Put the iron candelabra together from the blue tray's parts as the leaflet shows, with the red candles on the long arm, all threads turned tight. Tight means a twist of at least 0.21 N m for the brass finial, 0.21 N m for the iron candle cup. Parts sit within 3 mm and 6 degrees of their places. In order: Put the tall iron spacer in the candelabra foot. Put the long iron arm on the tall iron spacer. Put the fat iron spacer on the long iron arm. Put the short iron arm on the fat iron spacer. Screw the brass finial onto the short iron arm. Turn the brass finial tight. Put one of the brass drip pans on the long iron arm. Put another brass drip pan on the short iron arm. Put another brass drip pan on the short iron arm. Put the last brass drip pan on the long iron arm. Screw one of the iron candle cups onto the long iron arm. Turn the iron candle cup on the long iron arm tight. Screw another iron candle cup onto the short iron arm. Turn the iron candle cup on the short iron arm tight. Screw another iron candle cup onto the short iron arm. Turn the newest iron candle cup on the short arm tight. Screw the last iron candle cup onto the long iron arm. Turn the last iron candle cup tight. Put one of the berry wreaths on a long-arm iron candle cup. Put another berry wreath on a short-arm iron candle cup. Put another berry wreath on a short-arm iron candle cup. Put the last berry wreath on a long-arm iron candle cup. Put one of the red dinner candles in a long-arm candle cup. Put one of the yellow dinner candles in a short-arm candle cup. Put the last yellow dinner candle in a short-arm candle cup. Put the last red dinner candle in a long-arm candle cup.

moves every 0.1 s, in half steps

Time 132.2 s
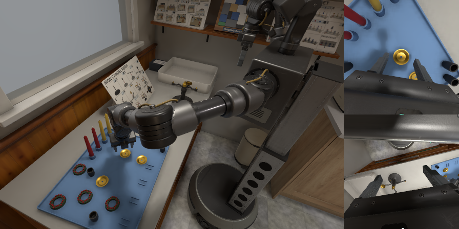C540 R591580454500600500461500408110e627495510 L455680396490597524593500536067e497582338

L502520501
L502530501
L502532501
L502530501
L500524500
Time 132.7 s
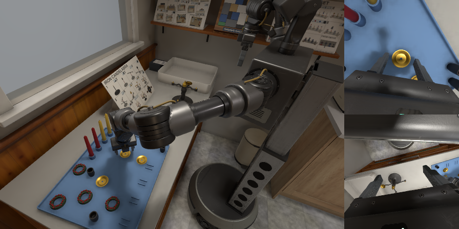C540 R591580454500600500461500408110e627495510 L455687396491597524593500536067e496585340

L500518500
L502512501
hold
L500502500
L500500500500500500475
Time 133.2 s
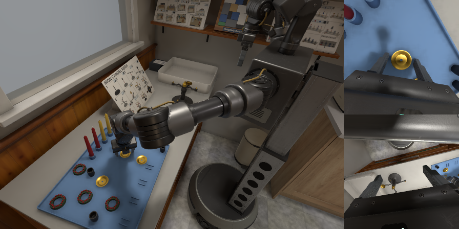C540 R591580454500600500461500408110e627495510 L455690396490597524593500536067e496587341

hold
hold
hold
hold
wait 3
L501484503
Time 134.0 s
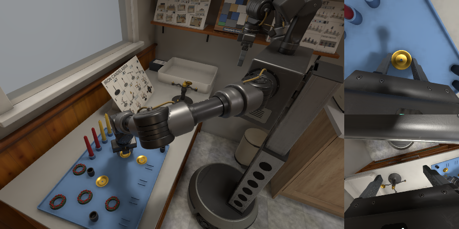C540 R591580454500600500461500408110e627495510 L455690396490597524593500536052e496587341

L505470509
L514462528
L523462550
L535462573e484480530
L542462591
